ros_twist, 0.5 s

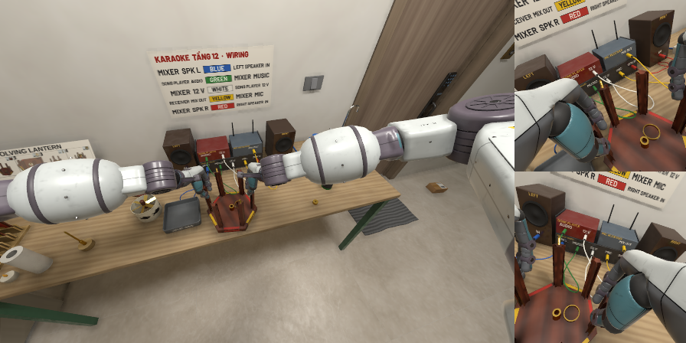R 591 31 177, -3 25 -97, 100 8 -1, 16, tips 22 38 154, 30 68 155, 6 80 154. L 578 212 173, 1 -25 -97, -100 -8 1, 19, tips 21 -36 154, 29 -73 155, 6 -78 155. Base. Head 0 45. Camera 124 0 741, 71 0 -71, 0 -100 0

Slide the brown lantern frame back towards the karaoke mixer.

right_twist: {linear: {x: 0.000, y: 0.000, z: 0.000}, angular: {x: 0.00, y: 0.00, z: 0.00}}
right_gripper: {position: 0.000}
right_thumb: {thumb_x: 0.005, thumb_y: 0.052, thumb_z: -0.017}
right_index: {index_x: -0.002, index_y: -0.024, index_z: -0.014}
right_middle: {middle_x: 0.000, middle_y: -0.023, middle_z: -0.006}
left_twist: {linear: {x: 0.000, y: 0.000, z: 0.000}, angular: {x: 0.00, y: 0.00, z: 0.00}}
left_gripper: {position: 0.007}
left_thumb: {thumb_x: 0.001, thumb_y: -0.020, thumb_z: -0.005}
left_index: {index_x: 0.001, index_y: 0.016, index_z: -0.004}
left_middle: {middle_x: 0.000, middle_y: 0.008, middle_z: -0.003}
cmd_vel: {linear: {x: 0.000, y: 0.000}, angular: {z: 0.000}}
head: {pan: 0.00, tilt: 0.00}
